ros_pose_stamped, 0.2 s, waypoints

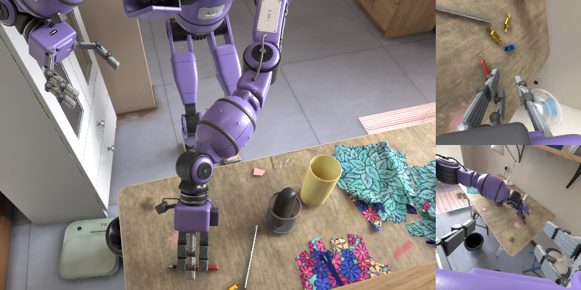R 472 -366 1072, 64 59 -49, 70 -71 4, 128. L 858 -237 792, 67 -21 -71, 68 -21 70, 30. Camera 1135 -241 1664, -57 14 -81, 24 97 0
right_pose: {position: {x: 0.4719, y: -0.3665, z: 1.0716}, orientation: {x: -0.796, y: -0.336, z: -0.473, w: 0.173}}
right_gripper: {position: 0.1279}
left_pose: {position: {x: 0.8581, y: -0.2374, z: 0.7924}, orientation: {x: 0.744, y: 0.550, z: 0.222, w: 0.307}}
left_gripper: {position: 0.0301}

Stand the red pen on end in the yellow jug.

right_pose: {position: {x: 0.4716, y: -0.3664, z: 1.0717}, orientation: {x: -0.796, y: -0.336, z: -0.473, w: 0.174}}
left_pose: {position: {x: 0.8661, y: -0.2394, z: 0.7767}, orientation: {x: 0.742, y: 0.550, z: 0.226, w: 0.309}}
